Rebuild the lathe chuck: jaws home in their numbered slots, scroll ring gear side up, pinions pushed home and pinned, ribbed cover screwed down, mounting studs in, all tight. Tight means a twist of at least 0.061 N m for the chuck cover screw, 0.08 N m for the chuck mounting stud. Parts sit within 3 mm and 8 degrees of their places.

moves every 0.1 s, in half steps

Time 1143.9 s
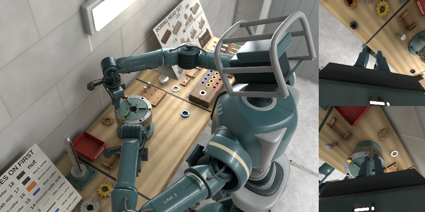C549 R453765477501600501449499586014e525711495 L479759396500600500499500600030e482699321

hold
R500500500500502500510
R500500500500502500509
R500500500500500500500
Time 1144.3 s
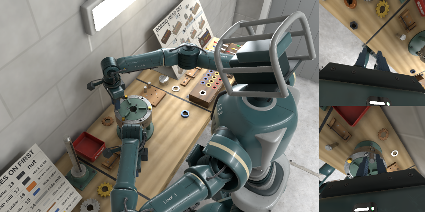C549 R453765477501600501449499586023e525711495 L479759396500600500499500600030e482699322

hold
R500496500
R500480500
R502462501498498499505
R509446505494490500500
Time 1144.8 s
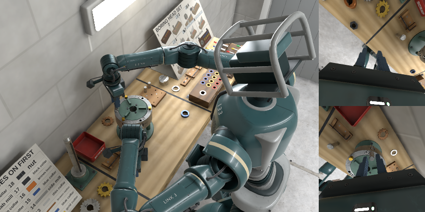C549 R453760477501600501449500586023e525708495 L479759396500600500499500600030e482699321

R519438513489482503500
R530446525486472504500
R540462537487460502500
R553472562493446502500
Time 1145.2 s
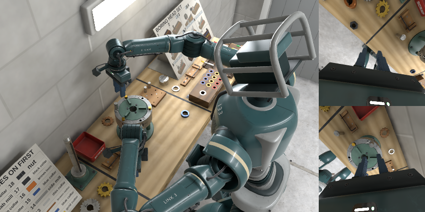C549 R459749482500600492432506573028e531705507 L479759396500600500499500600030e482699321

R565478585497436503500
R571484597501430503500
R570492599503426503500
R567502602505416504500
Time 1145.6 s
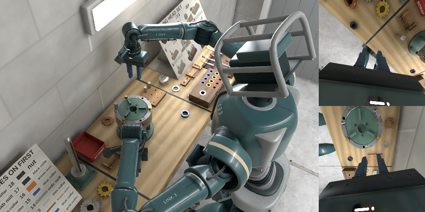C549 R472746500502600492407504535028e545704525 L479759396500600500499500600030e482699321

R558512597506408502500
R547528587506400502500
R532542570503398503500
R516554554501394503500
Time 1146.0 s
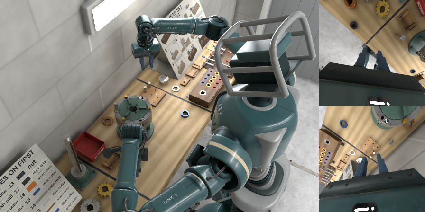C549 R485751521503600497410502457028e557707535 L479759396500600500499500600030e482699321

R503560541501394503500
R492568529501394504500
R486574523501394504500
R484578518501394504500
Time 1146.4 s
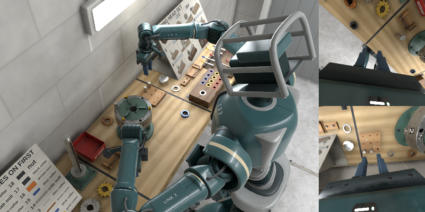C549 R484766529503600499469500405028e558714535 L479759396500600500499500600030e482699321

R482576515499396504500
R484572516501406503500
R485564512501422503500
R491550508501450503500
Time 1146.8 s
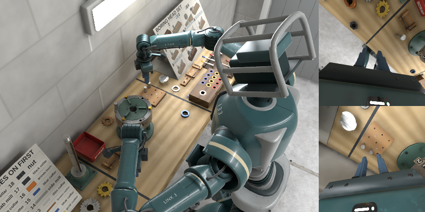C549 R481780531502600500531500405028e555720533 L479759396500600500499500600030e482699322

R496540505502474501500
R497522501500490500500
hold
hold
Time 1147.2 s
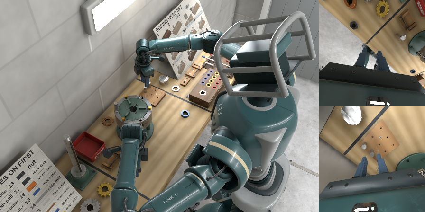C549 R480787532501600501549500413028e554723532 L479759396500600500499500600030e482699322

R500512500
R500526500
R501534498
R500534500
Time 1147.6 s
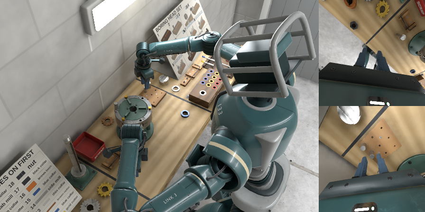C549 R480792532501600500548500412028e554725531 L479759396500600500499500600030e482699322

R500530500
R500524500
R500514500
hold
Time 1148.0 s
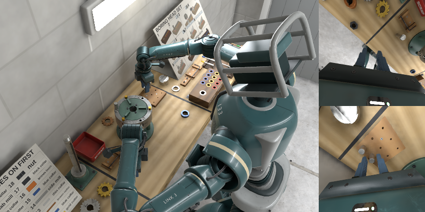C549 R480797532501600501548500412028e553727530 L479759396500600500499500600030e482699322

hold
R500500500500500500472
hold
hold
hold
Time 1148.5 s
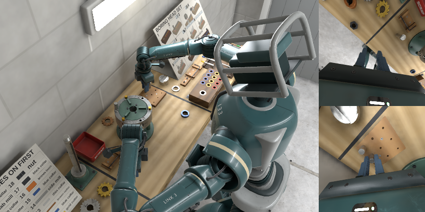C549 R480797532501600501548500412015e553727530 L479759396500600500499500600030e482699321

hold
hold
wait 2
R498480499
R499460497500496500500
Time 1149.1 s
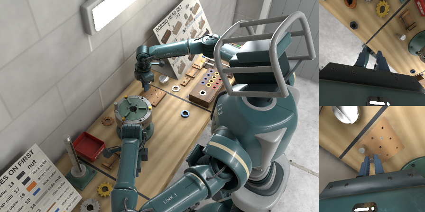C549 R480796532501600501548500412014e553727530 L479759396500600500499500600030e482699321

R497444489502484501500
R496434480502466501500
R491424463502440501500
R486418447503418499500
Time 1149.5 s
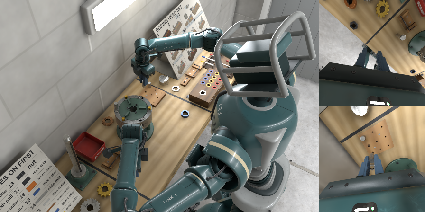C549 R479782527500600502570501428014e554720532 L479759396500600500499500600030e482699321

R483412437503406497500
R484410434503400497500
R487414432503398497500
R489422431503398497500
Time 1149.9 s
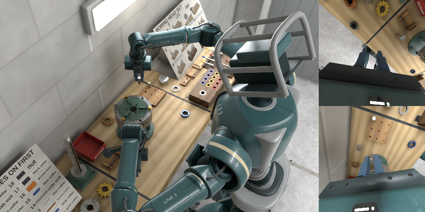C549 R475762513500600505600500495014e548710529 L479759396500600500499500600030e482699322

R492436430501398496500
R494448424500400494500
R497462419500398494500
R503476417499398496500
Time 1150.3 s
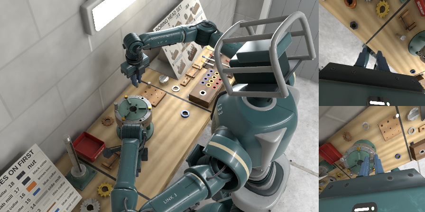C549 R474750494500600505568496574014e543704523 L479759396500600500499500600030e482699322

R508494414499398496500
R511508409497400495500
R513520405495400496500
R514526408495402496500
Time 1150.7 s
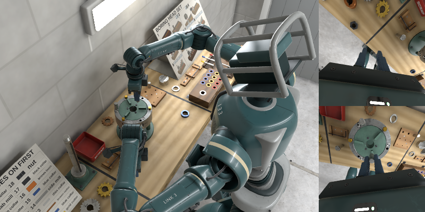C549 R476752474500600503498497600014e537705517 L479759396500600500499500600030e482699322

R515526418497414497500
R512526432496430499500
R506528458496454499500
R503526480498476499500
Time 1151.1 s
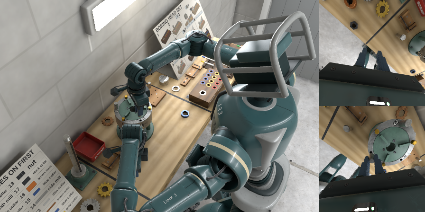C549 R478758462501600501453500589014e533709511 L479759396500600500499500600030e482699322

R503516492
R501506496
hold
R500500500500500500500
R499500502
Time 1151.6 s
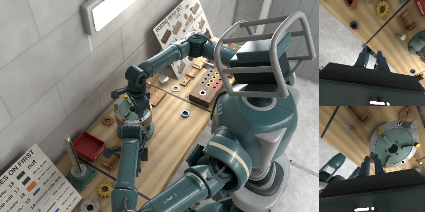C549 R478760461501600501451500587014e533710511 L479759396500600500499500600030e482699321

R501508503
R503514505
R503514503
R502510501
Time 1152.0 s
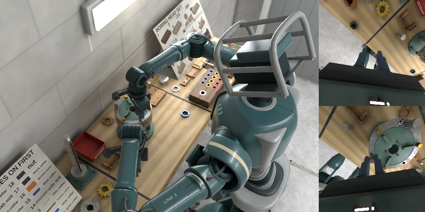C549 R479762461501600501452500587014e534711512 L479759396500600500499500600030e482699321

R500508500
R500506500500508500500
R500504500500548500500
R499502502500592500500
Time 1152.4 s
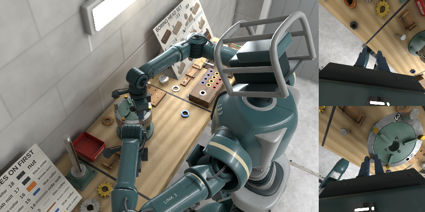C549 R479763461501600500475500597014e534712512 L479759396500600500499500600030e482699321

R499502502502614501500
R499502502502616501500
R499502502500616500500
R499502502500616500500
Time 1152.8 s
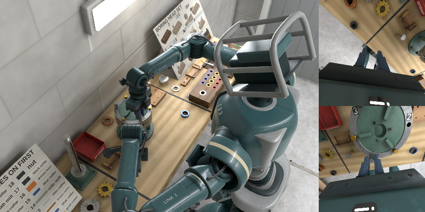C549 R479763461501600500559499580014e534712512 L479759396500600500499500600030e482699321

R499502502503616499500
R500502500503616499500
R500502500502618501500
R500502500502616501500
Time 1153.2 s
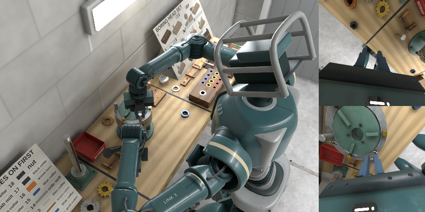C549 R479763461501600501599499516014e534712512 L479759396500600500499500600030e482699322

R497502501500616500500
R497502501500616500500
R497502501502616501500
R497502501502616501500
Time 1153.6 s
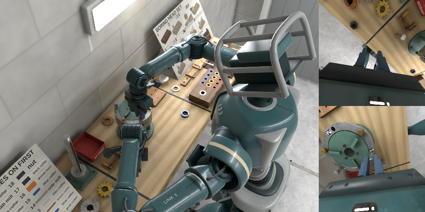C549 R479763461501600500567500426014e534713512 L479759396500600500499500600030e482699321

R497502501501616498500
R497502501500618500500
R497502501502618501500
R497502501502618501500
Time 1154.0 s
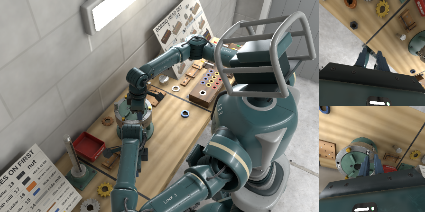C549 R479763461501600500496500400014e534713512 L479759396500600500499500600030e482699321

R497502501502616501500
R497502501502616501500
R497500501502616501500
R497500501502618501500
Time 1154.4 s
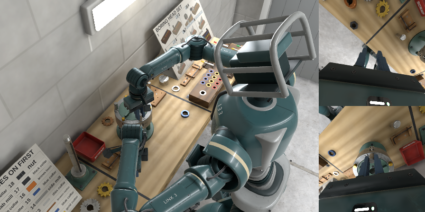C549 R479763461501600500421501439014e534714512 L479759396500600500499500600030e482699321

R497498501502618501500
R499496502501616498500e499508497
R499496502501618498500
R499494502502610501500
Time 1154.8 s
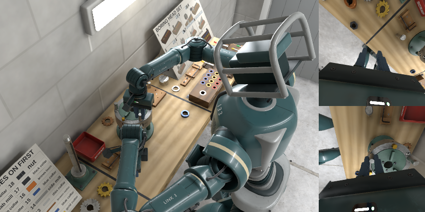C549 R479763461501600500406501533014e534716512 L479759396500600500499500600030e482699321

R499494502502568501500
hold
R499494502500504500500
hold
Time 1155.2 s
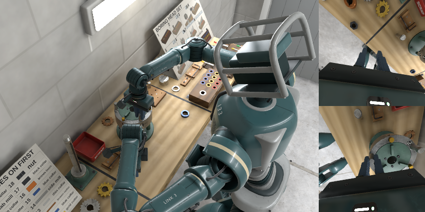C549 R479763461501600500414500551014e534716512 L479759396500600500499500600030e482699321

hold
R499494502500498500510
R499494502500498500508
hold
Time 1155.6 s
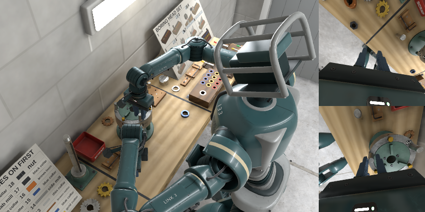C549 R479763462501600500414500551022e534716512 L479759396500600500499500600030e482699322

hold
R500500500501492498500
R500500500500450500500
R501500498500406500500
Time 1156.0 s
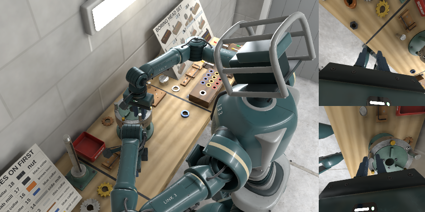C549 R479763462501600500404501528022e534716512 L479759396500600500499500600030e482699321

R500502500500386500500
R498502499500380500500
R500500500500382500500
R500500500497382501500
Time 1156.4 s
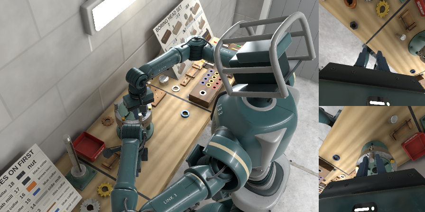C549 R479763461501600501419501442022e533714511 L479759396500600500499500600030e482699321

R500502500497382501500
R500502500500382500500
R500500500500382500500
R500500500500382500500
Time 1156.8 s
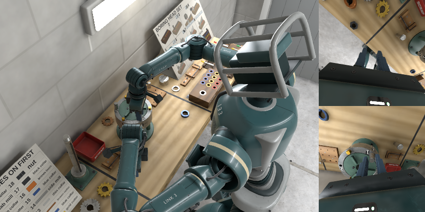C549 R479763461501600501494501400022e534714512 L479759396500600500499500600030e482699321

R500502500500384500500
R500502500498382499500
R500500500498382499500
R500500500499382502500
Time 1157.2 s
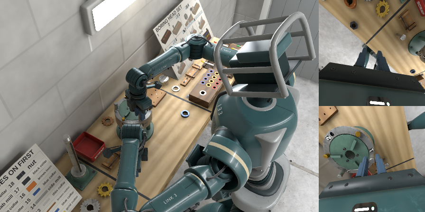C549 R479763461501600501575500434022e534713512 L479759396500600500499500600030e482699321

R500502500499382502500
R500502500500382500500
R500500500500382500500
R500500500498382499500
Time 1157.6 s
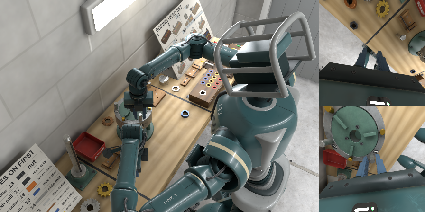C549 R479764461500600501599499517022e534712512 L479759396500600500499500600030e482699321

R500502500498382499500
R500502500500382500500
R500502500500382500500
R500500500500382500500
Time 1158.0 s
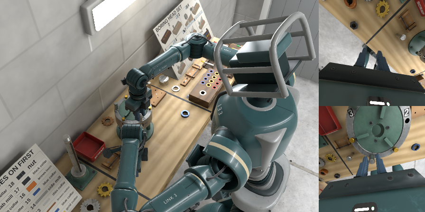C549 R479764461501600501558499582022e534712512 L479759396500600500499500600030e482699321

R500500500500382500500
R500502500500382500500
R500502500500382500500
R500500500500388500478
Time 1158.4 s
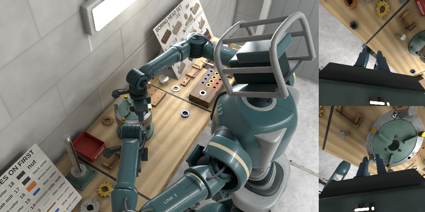C549 R479764462501600501462499593022e534712512 L479759396500600500499500600030e482699321

R500500500500432500500
R500500500500478500500
hold
R499500502500508500500
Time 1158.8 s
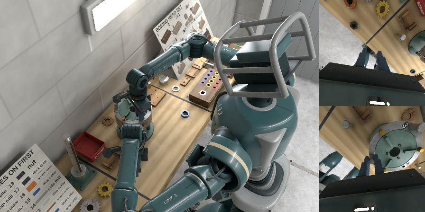C549 R479764461501600501445500584014e534711512 L479759396500600500499500600030e482699321

R499500502500550500500
R499500502500594500500
R499500502500614500500
R499500502500618500500
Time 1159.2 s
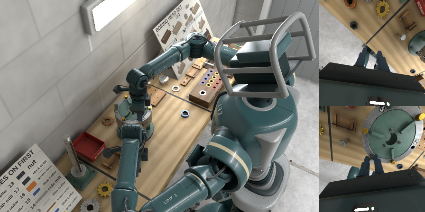C549 R479764461501600500511499599014e534712512 L479759396500600500499500600030e482699321

R499500502500618500500
R499500502501620498500
R499500502501618498500
R500500500502618501500
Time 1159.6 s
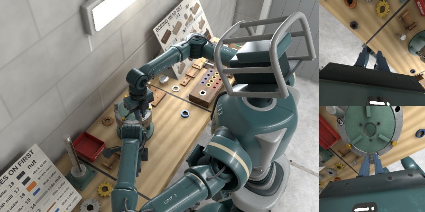C549 R479764461501600500578499562014e534712512 L479759396500600500499500600030e482699321

R500500500502620501500
R500500500500618500500e499512497
R499500502501618498500
R499500502503618499500
